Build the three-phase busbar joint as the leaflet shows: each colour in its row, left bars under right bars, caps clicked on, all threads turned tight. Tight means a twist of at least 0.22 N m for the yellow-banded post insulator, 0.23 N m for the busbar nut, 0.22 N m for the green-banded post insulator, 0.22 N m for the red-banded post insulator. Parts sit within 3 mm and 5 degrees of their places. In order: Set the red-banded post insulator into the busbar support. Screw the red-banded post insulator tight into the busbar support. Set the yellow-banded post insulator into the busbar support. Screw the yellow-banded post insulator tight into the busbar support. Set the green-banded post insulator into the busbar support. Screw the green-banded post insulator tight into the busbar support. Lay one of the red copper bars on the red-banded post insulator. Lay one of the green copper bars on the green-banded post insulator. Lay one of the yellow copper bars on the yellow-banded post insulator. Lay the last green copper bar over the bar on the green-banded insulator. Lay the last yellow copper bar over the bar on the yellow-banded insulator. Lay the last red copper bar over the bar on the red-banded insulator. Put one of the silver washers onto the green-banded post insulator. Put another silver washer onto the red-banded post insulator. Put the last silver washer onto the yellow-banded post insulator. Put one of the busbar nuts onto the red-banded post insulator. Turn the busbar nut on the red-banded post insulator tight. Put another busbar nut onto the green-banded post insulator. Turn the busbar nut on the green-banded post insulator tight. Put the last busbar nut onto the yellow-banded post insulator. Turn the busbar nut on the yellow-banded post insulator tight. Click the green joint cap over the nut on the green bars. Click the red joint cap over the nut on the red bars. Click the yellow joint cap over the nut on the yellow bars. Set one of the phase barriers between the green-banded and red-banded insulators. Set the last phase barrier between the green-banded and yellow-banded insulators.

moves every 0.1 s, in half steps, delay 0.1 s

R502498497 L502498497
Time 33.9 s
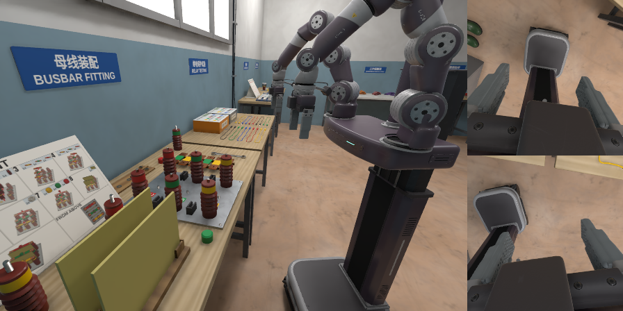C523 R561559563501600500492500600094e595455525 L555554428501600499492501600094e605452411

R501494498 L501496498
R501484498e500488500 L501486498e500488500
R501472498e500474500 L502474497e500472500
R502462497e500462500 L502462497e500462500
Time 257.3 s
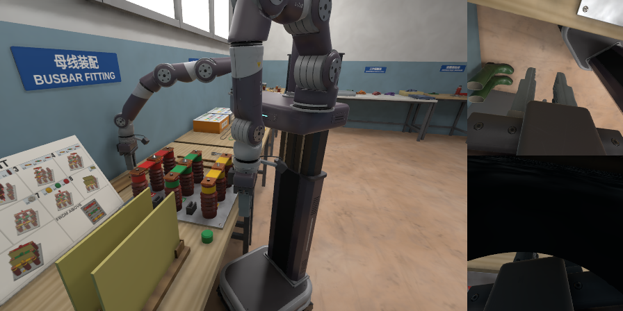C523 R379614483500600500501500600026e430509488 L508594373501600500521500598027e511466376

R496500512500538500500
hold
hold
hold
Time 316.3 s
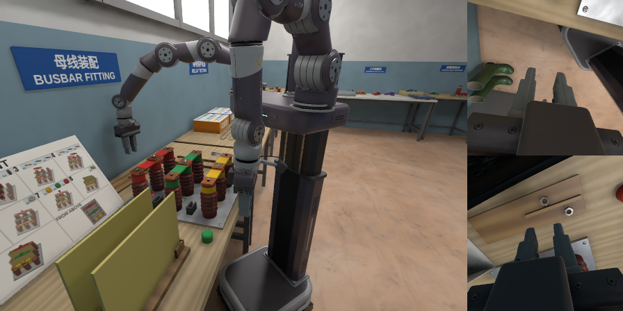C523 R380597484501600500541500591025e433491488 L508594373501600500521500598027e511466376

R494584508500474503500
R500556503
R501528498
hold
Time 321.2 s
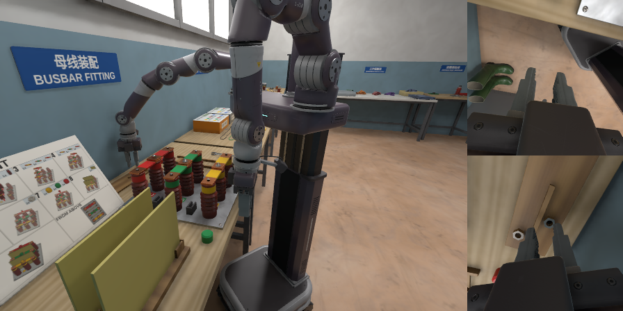C523 R380612484500600501404500474023e432508489 L508594373501600500521500598027e511466376

R499502502497556500500
R499502502497582500500
R500500503500600500500
R500500503500608500500
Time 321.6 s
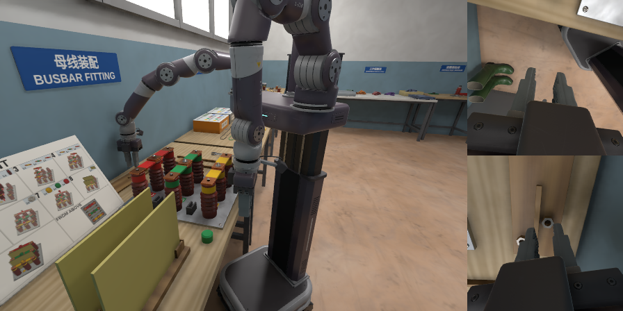C523 R380612485500600500401500510023e432509489 L508594373501600500521500598027e511466376

R499500502498610499500
R499500502498612499500
R499500502498612499500
R500502500498612499500
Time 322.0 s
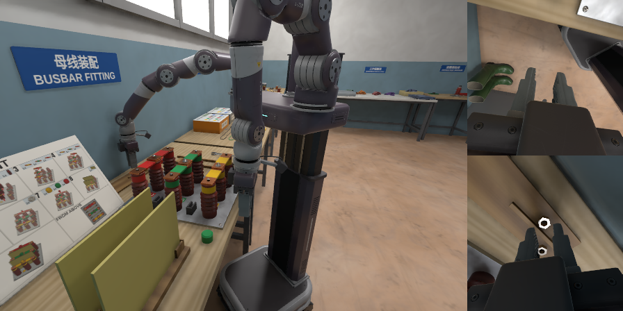C523 R379613485500600500439500580023e432510489 L508594373501600500521500598027e511466376

R500502503500606500500
R500500503500586500500
R499500502500564500500
R500500500500536500500
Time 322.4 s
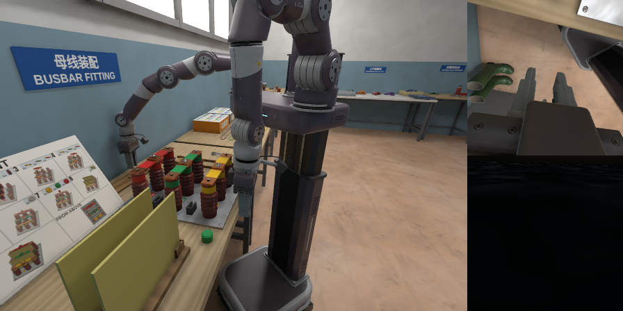C523 R379614485500600500511500599023e432512489 L508594373501600500521500598027e511466376

hold
hold
R502514497
R503530492
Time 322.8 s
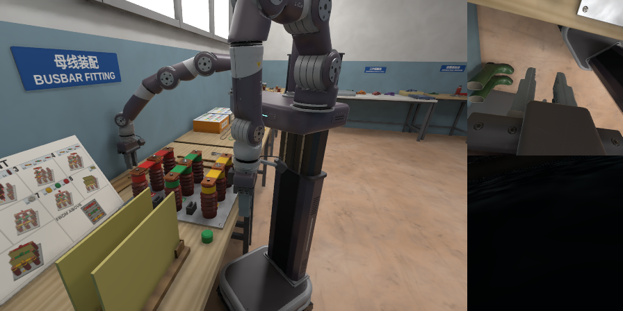C523 R378614485500600500527500596023e432512489 L508594373501600500521500598027e511466376

R505532494
R501522498
R503512500
hold
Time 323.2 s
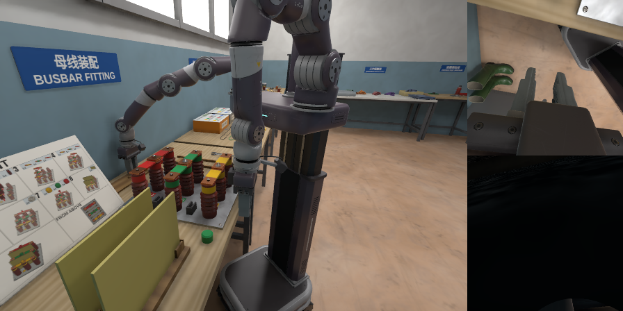C523 R378620484500600500526500597023e433520489 L508594373501600500521500598027e511466376

hold
R503496500500500500486
hold
hold
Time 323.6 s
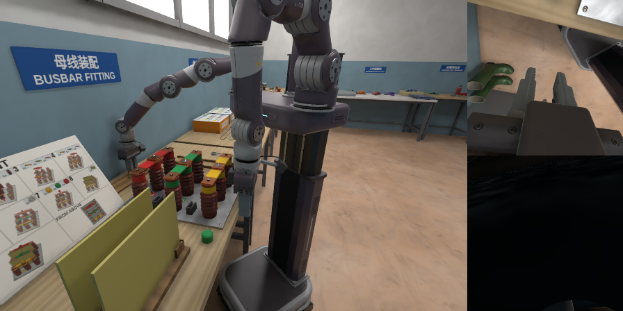C523 R378621484500600500526500597016e433521489 L508594373501600500521500598027e511466376

hold
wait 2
R503476502
R504452501500496500500
R507422497500480500500
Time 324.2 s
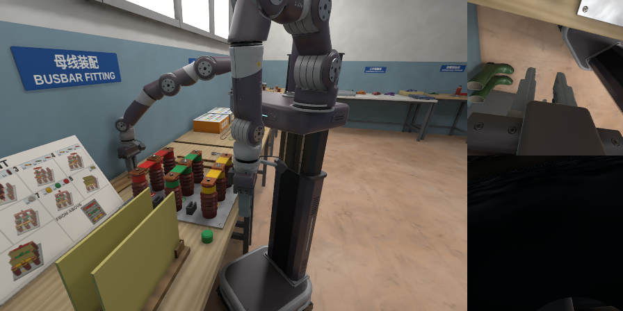C523 R378618484500600500526500597016e433519489 L508594373501600500521500598027e511466376

R512400494500458500500
R521394488500428500500
R532402483501406498500
R540414479501396498500
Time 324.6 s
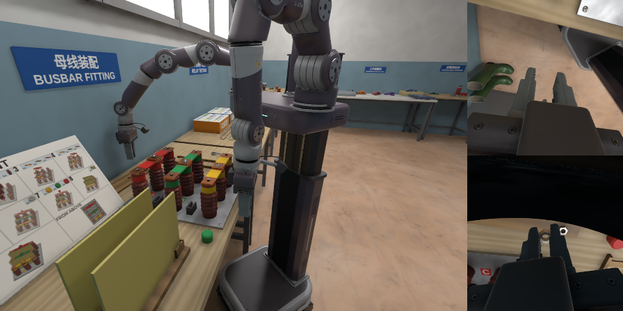C523 R381598483499600500486500599016e432497488 L508594373501600500521500598027e511466376

R545426476501394498500
R550436472501394498500
R558444468501394498500
R565456465502396501500
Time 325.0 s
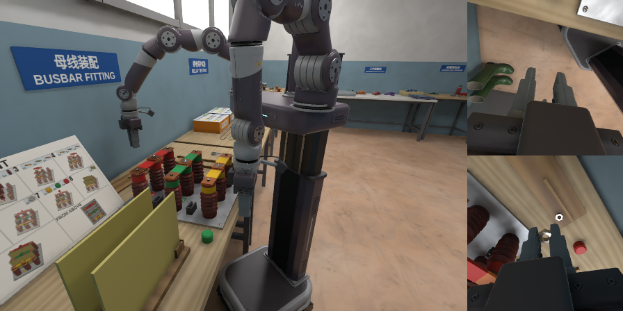C523 R391583477499600500421500561016e438478485 L508594373501600500521500598027e511467376

R570464461500394500500
R574472459501394498500
R574480459501394498500
R575488458500394500500
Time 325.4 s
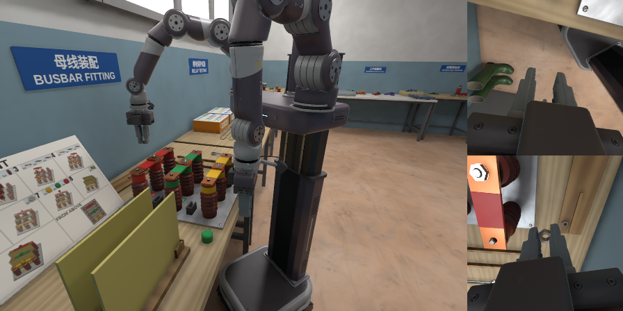C523 R403577470499600500400499497016e446465480 L509594373501600500521500598027e511466376

R575492458500394500500
R575496458500394500500
R575498458500394500500
R575500458500394500500
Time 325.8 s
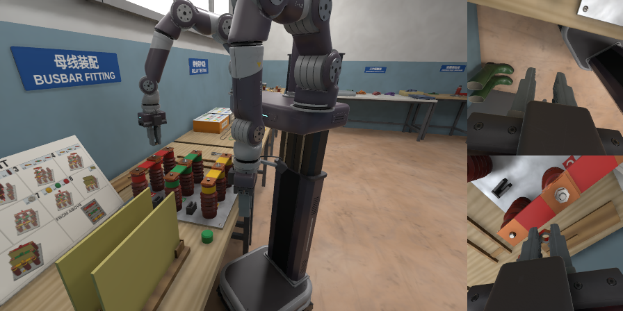C523 R421576460499600500439500421016e453459474 L508594373501600500521500598027e511467376

R576500456500394500500
R580500454500394500500
R583502454500398500500
R587504452498416499500
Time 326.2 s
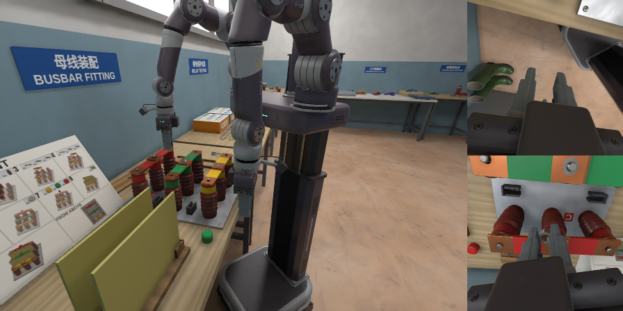C523 R437576450499600500511500401016e461456467 L508594373501600500521500598027e511467376

R586508453500438497500
R565512465498464499500
R542514479498484499500
R519508491
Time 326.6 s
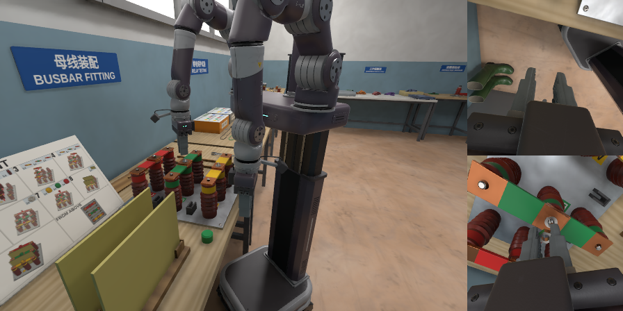C523 R452578441499600500548500412016e470456459 L509594373501600500521500598027e511467376

hold
hold
R502498501
R503500500
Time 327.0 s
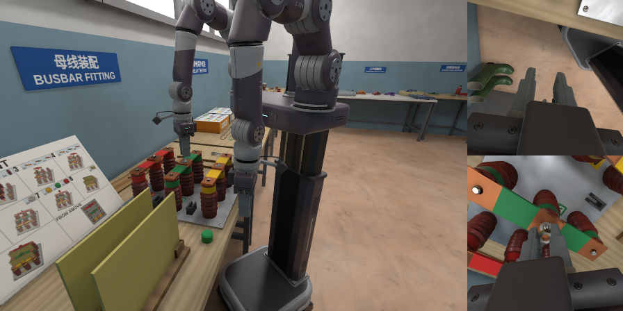C523 R453579441500600499549500413016e470456457 L508594373501600500521500598027e511467376

R501510498502500501500
R498520499503500500500
R498520499
R500516500
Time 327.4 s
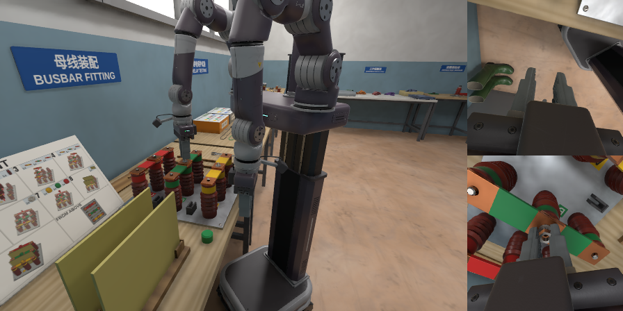C523 R453582440500600501549501413016e470458456 L509594373501600500521500598027e511467376

hold
hold
hold
hold
R503502500499550502500
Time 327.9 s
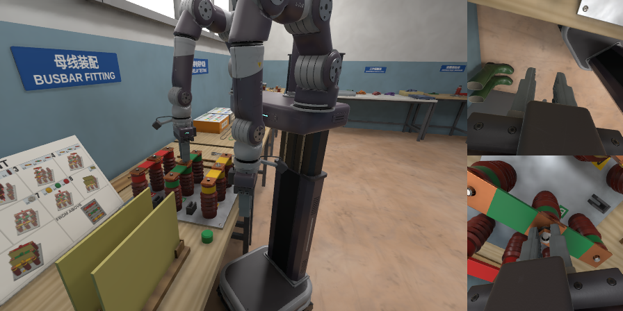C523 R453583440500600501549501413016e469460455 L509594373501600500521500598027e511467376

R503502500499598502500
R503502500500618500500
R501502498500618500500
R501502498499618502500
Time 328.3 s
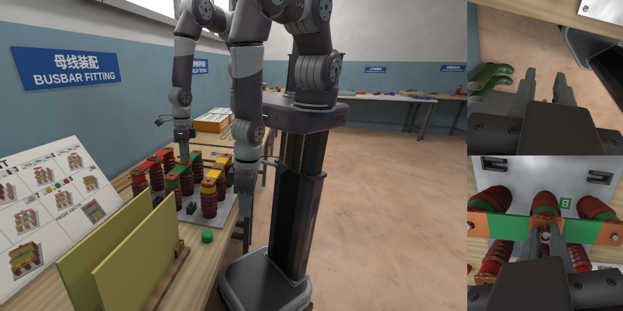C523 R453583440500600501505501400016e469460455 L509594373501600500521500598027e511467376

R501502498499620502500
R501502498500620500500e491500491 Le502500501
R501502498500620500500
R500502500500620500500
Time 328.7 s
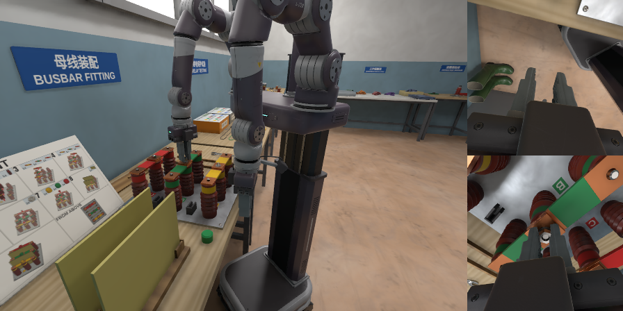C523 R453583440500600501426501433016e468460454 L509594373501600500521500598027e511467376

R500502500499620502500
R500502500499620502500
R500502500500620500500
R499502502500620500500
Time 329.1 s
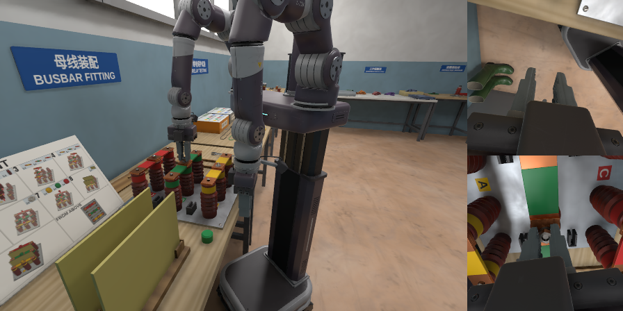C523 R452583439500600501401500515016e468460454 L509594373501600500521500598027e511467376

R499502502499620502500
R500502503499620502500
R500502503500620500500
R500502503500620500500
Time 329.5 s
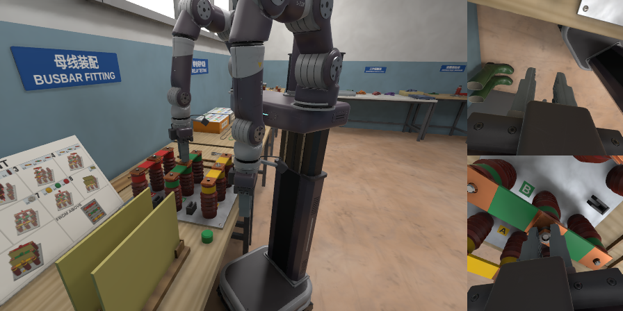C523 R452583440500600501459499591016e468460454 L509594373501600500521500598027e511467376

R500502503499620502500
R500502503499620502500
R502502504500620500500
R503500502500620500500
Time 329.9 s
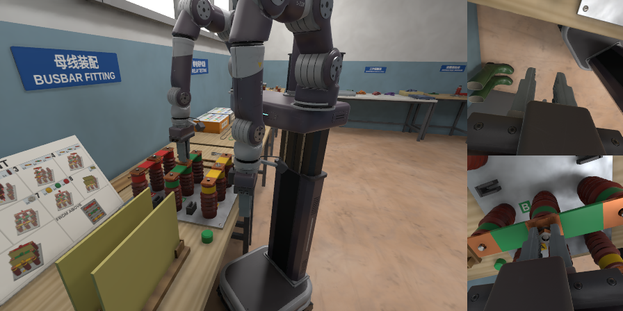C523 R452583440500600501544499590016e468460455 L509594373501600500521500598027e511467376

R503500502500620500500e505502504
R503500502500620500500
R503500502499620502500
R504500501502620501500
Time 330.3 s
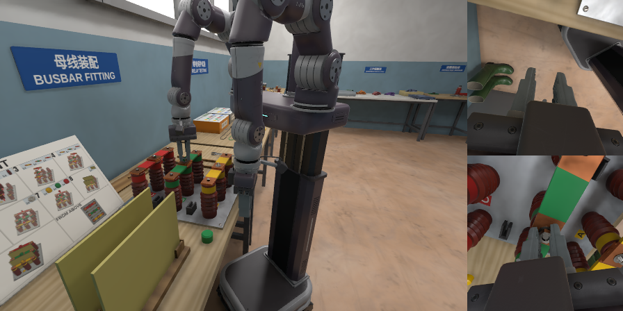C523 R452583440501600501598499522016e468460455 L509594373501600500521500598027e512467377

R504500501500610500500
R503500500500570500500
R502500501500526500500
hold
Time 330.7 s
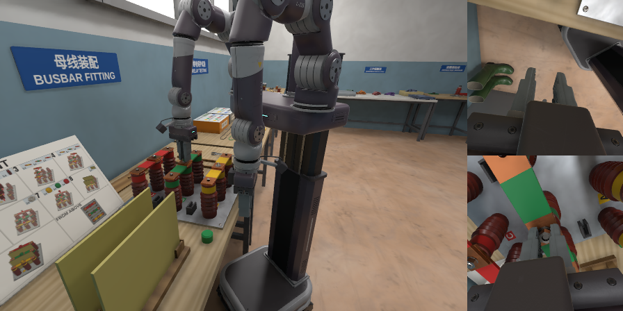C523 R453583440500600501588500453016e468460455 L508594373501600500521500598027e512467377

hold
R502500501500500500510
R502500501500500500509
hold
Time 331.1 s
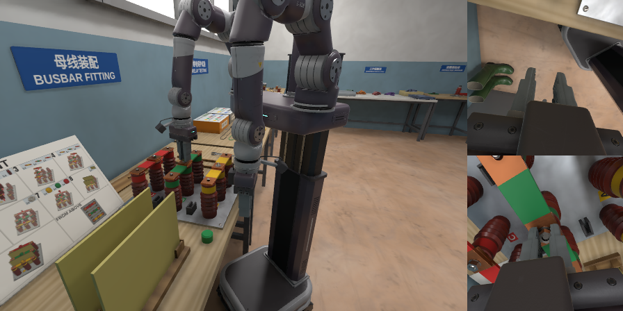C523 R453583440500600501586500449022e468460455 L509594373501600500521500598027e512467377

hold
R502498501500492500500
R502498501500450500500
R500498503500406500500
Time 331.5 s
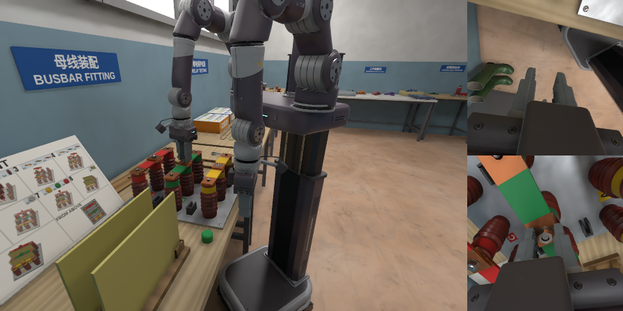C523 R453584440500600501586500449025e468460455 L509594373501600500521500598027e512467377

R499500502500388500500
R499500502500384500500
R500498500500382500500
R500498500500384500500
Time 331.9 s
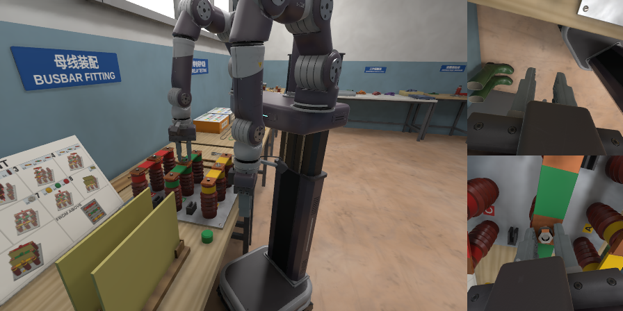C523 R452584440500600501597500525025e468460454 L509594373501600500521500598027e512467377

R502498501500384500500
R502498501500384500500
R502500501501384498500e502504504 Le498500499
R502500501501382498500
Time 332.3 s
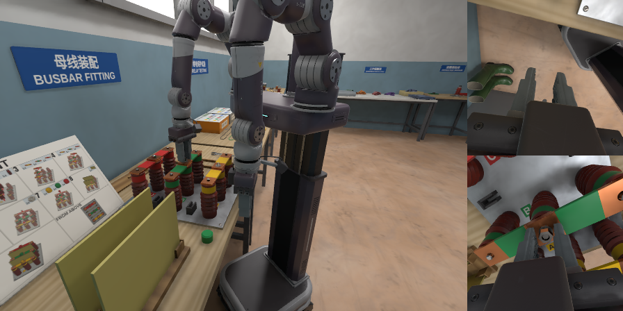C523 R452584440500600501544499590025e468460454 L509594373501600500521500598027e512467377

R502498501500384500500
R502498501498384499500
R503500502501384498500
R503498502500382500500
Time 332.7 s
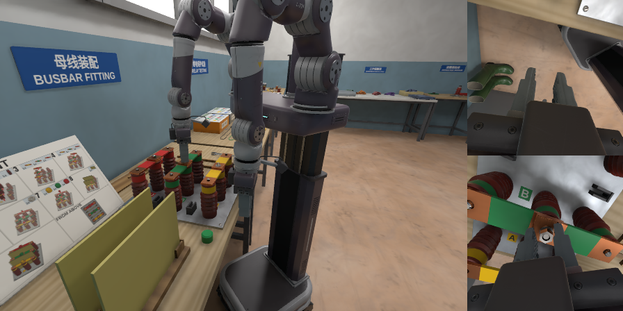C523 R452584440500600501459500591025e468460455 L509594373501600500521500598027e511467377

R502498501500382500500
R502498501500384500500
R502498501500384500500
R500498503500384500500
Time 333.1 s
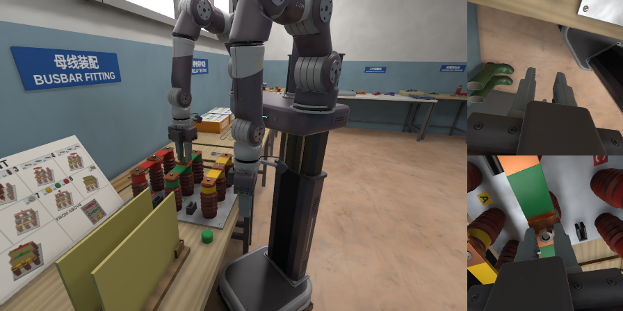C523 R453584440500600501404500527025e468460454 L509594373501600500521500598027e511467377

R500500503500384500500
R502500501500382500500
R502498501500382500500
R502498501500384500500
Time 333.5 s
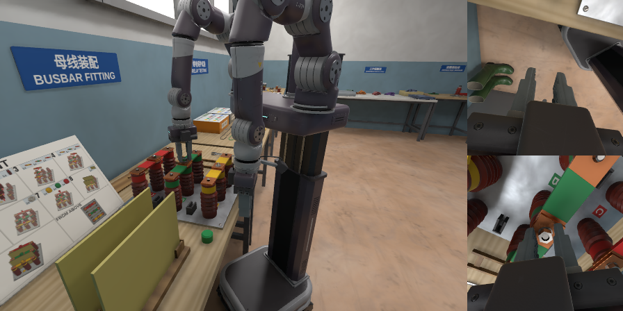C523 R453584440500600501418501443025e468460454 L509594373501600500521500598027e511467377

R500498503500384500500
R500498503500392500484
R502500501500432500500
R502500501500474500500
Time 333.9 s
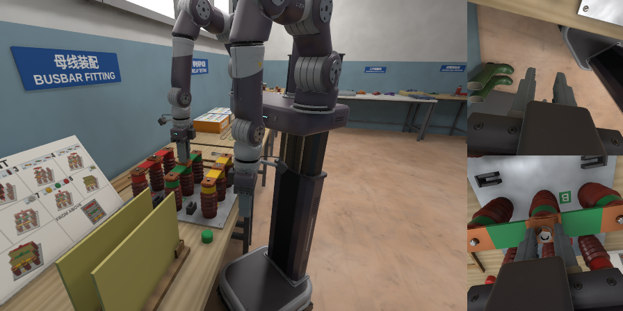C523 R453584440500600501488501401017e468460454 L509594373501600500521500598027e511467377

hold
R502500501500510500500
R502500501499550502500
R502500501499592502500
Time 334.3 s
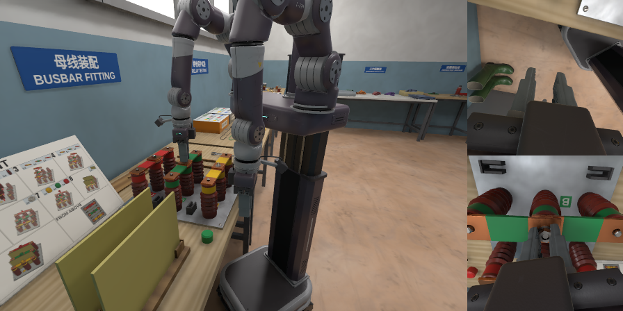C523 R453584440500600501497501400016e468460454 L509594373501600500521500598027e511467377

R502500501500614500500
R502500501500616500500
R502500501499616502500
R502500501499616502500
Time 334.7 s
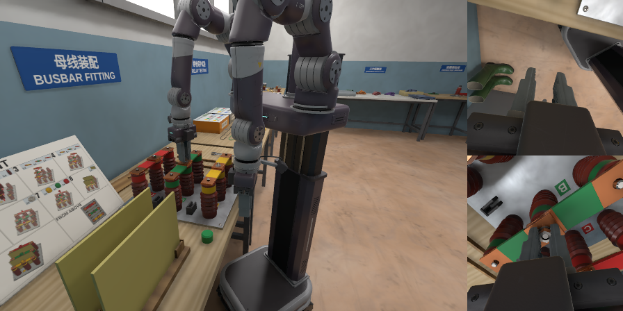C523 R453584440500600501428501430016e468460454 L509594373501600500521500598027e511467377

R502500501499616502500
R502500501500618500500
R502500501500618500500
R502500501499618502500
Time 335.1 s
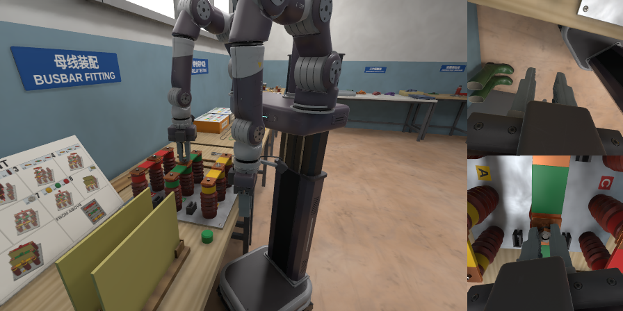C523 R453584440500600501400500499016e468460454 L509594373501600500521500598027e511467377

R502500501499616502500
R502500501500616500500
R502500501500618500500
R502500501500616500500
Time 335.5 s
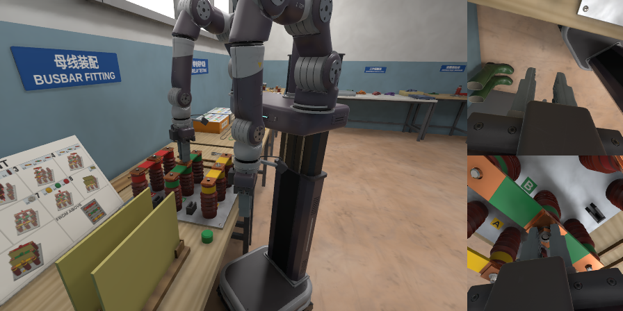C523 R452584440500600501444500583016e468460454 L509594373501600500521500598027e511467377

R502500501500616500500
R502500501500616500500
R502500501500616500500
R502500501500616500500
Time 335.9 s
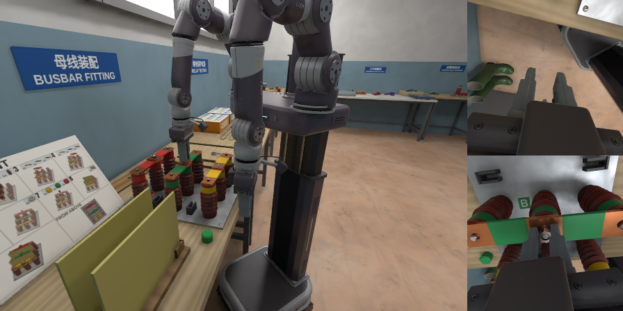C523 R452584440500600501517499599016e468460454 L509594373501600500521500598027e511467377

R502500501500616500500
R502500501500618500500
R502500501500616500500
R502500501500616500500
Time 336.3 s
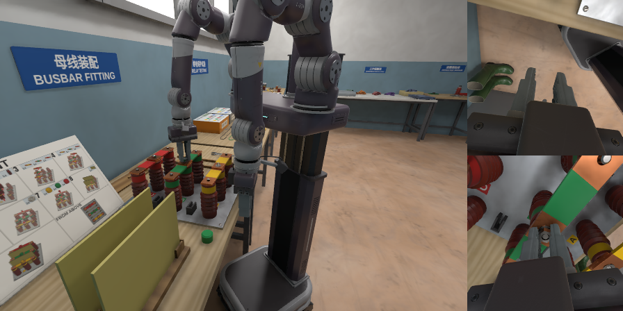C523 R452584440500600501586499551016e467460454 L509594373501600500521500598027e511467377

R502500501500616500500
R502500501500610500500
R502500501500568500500
R502500501500526500500
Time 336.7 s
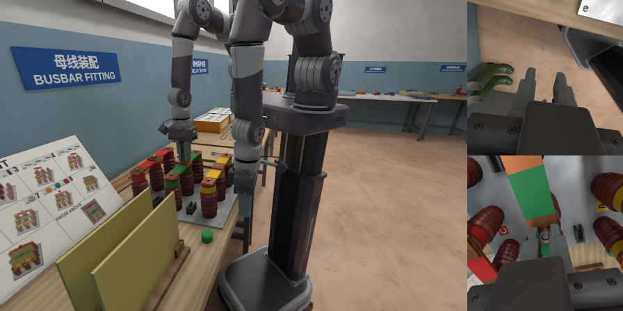C523 R453584440500600501595500468016e467460454 L509594373501600500521500598027e511467377

hold
hold
R502500501500498500510
R502500501500498500509
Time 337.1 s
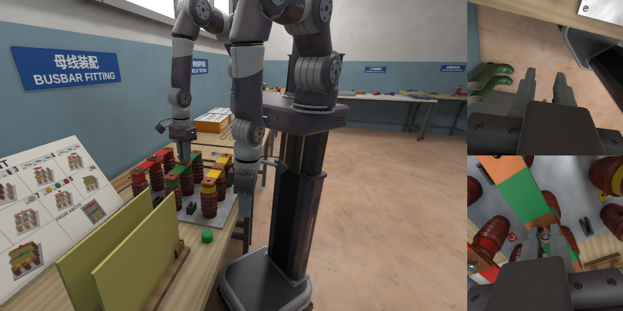C523 R453584440500600501586500448016e467460454 L509594373501600500521500598027e511467377

hold
hold
R502498501500492500500
R502498501500452500500
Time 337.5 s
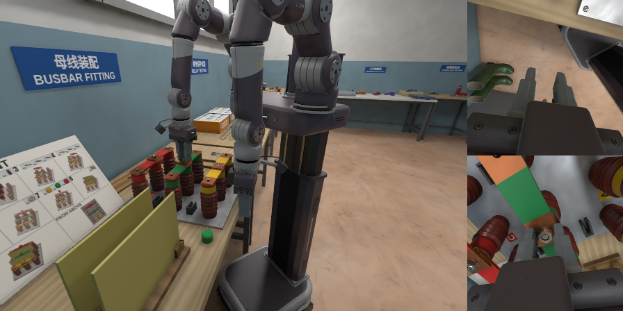C523 R453584440501600501586500450025e467460454 L509594373501600500521500598027e511467377

R502498501500408500500
R502498501500388500500
R502498501500384500500
R502498501498382499500
